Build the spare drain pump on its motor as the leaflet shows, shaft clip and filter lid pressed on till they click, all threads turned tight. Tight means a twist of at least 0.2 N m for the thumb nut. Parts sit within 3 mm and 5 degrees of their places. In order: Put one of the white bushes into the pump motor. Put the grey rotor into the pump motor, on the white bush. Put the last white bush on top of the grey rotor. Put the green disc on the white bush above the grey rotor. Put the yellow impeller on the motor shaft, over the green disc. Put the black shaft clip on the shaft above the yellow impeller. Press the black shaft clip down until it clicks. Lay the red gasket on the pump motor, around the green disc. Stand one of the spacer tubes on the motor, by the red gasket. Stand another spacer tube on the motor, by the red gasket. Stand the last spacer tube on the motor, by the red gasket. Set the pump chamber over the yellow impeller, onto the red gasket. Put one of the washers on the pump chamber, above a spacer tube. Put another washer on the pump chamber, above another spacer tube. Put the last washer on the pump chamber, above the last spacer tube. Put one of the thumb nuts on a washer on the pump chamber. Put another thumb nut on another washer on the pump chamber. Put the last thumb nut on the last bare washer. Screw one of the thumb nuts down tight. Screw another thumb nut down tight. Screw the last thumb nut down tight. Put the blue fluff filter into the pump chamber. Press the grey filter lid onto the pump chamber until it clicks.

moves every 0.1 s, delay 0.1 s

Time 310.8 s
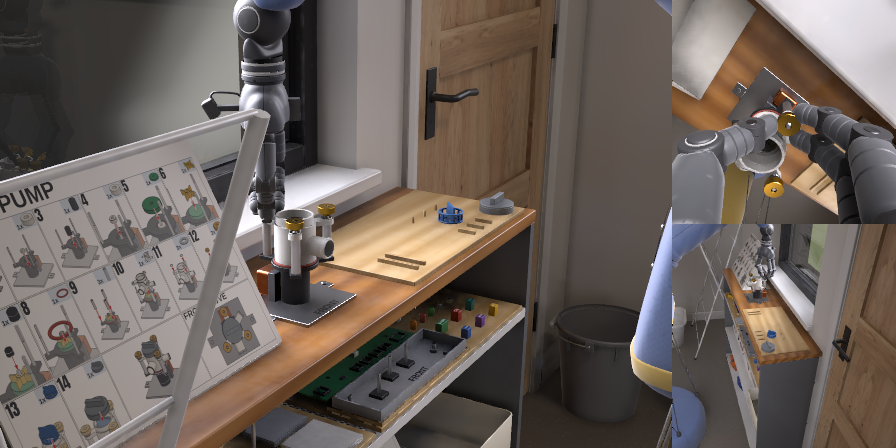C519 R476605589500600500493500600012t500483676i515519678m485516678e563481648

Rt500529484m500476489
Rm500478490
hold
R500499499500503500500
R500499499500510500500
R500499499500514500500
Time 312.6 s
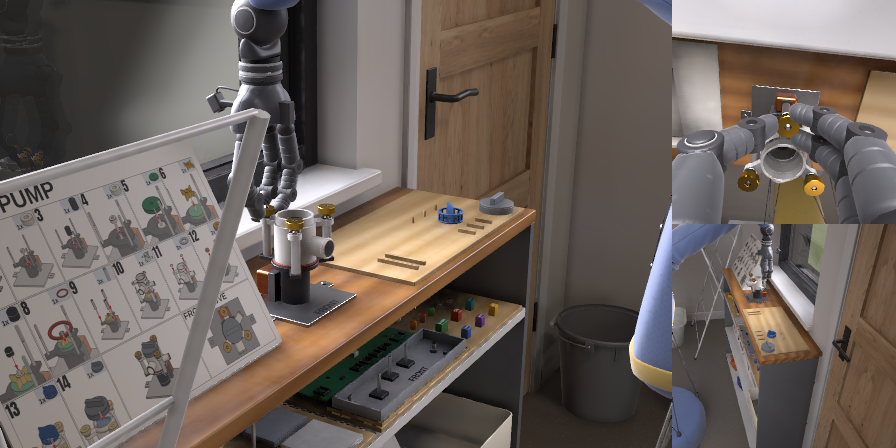C519 R475605590500600500549500587011t500483676i515514677m485518678e560487652

Rt500515493i500490496m500485495
Rt500501500i500499500m500499500
Rt500499500i500502500m500501500
Rt500498500i500503500m500503500
Rt500498499i500504499m500504499
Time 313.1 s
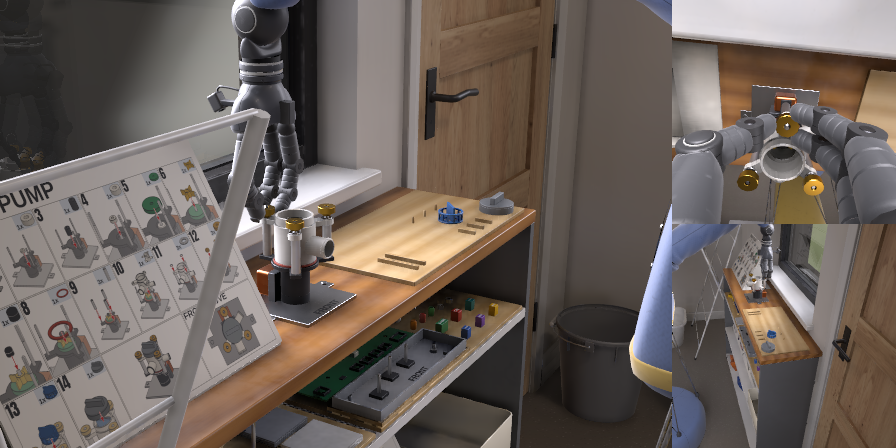C519 R475605590500600500550500587014t500481677i515516678m485519679e561487652

Rt500494500i500508500m500507500
Rt500493500i500509501m500505500
Ri500508501
R500499499t500498500i500503501
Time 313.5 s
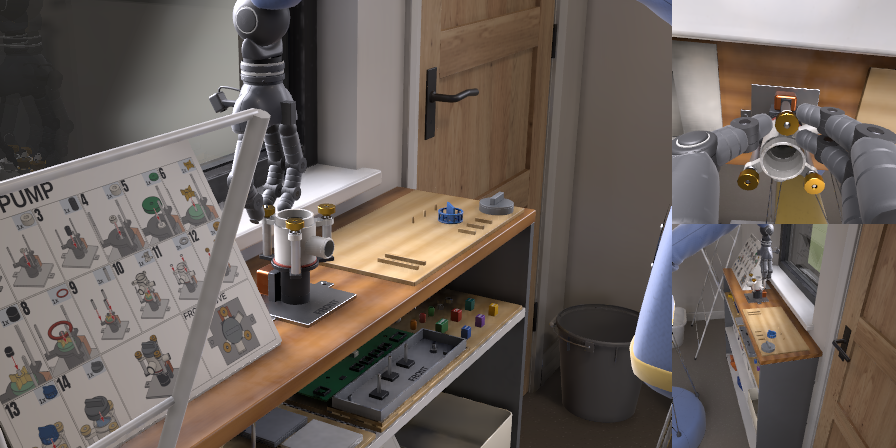C519 R476605590500600500550500586027t500475676i515523677m485525678e561487652

hold
R500499499500491500500i500499500
R501499498500475500500
R502499498500464500500e503486489
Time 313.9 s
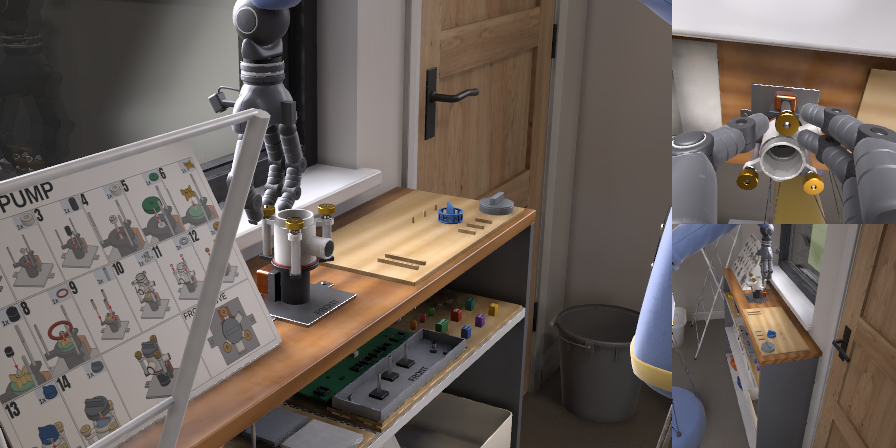C519 R475605590500600500546500589031t500473676i515527678m485526678e561487652

R501499498500461500500
R501498498500470500500
R500499499500486500500
R500499500500496500500
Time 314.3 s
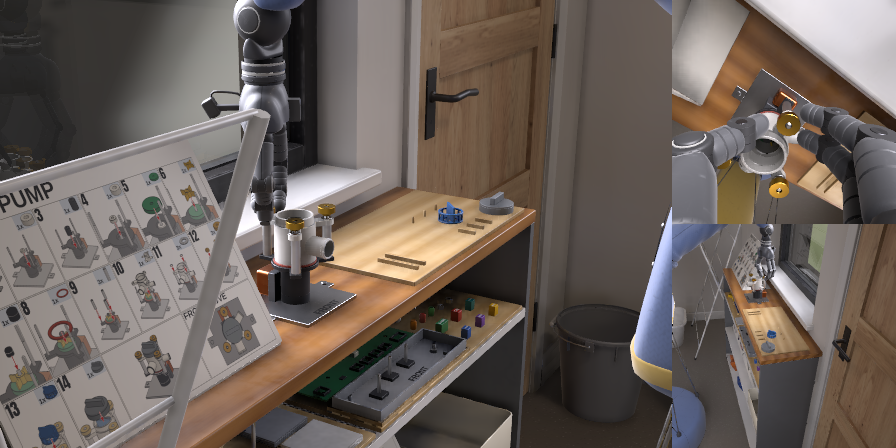C519 R476605589500600500497500600031t500473676i515526678m485526678e563481648

hold
hold
Rt500504500i500495500m500495500
hold
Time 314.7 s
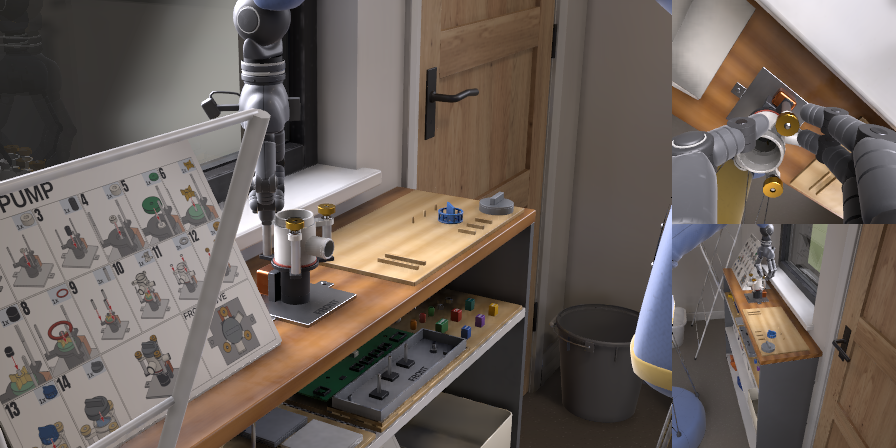C519 R476605590500600500493500600031t500473676i515526678m485526678e563481647

Rt500504500i500495500m500495500
Rt500504500i500495500m500494500
Rt500504500i500495500m500495500
Rt500504501i500500499m500498500
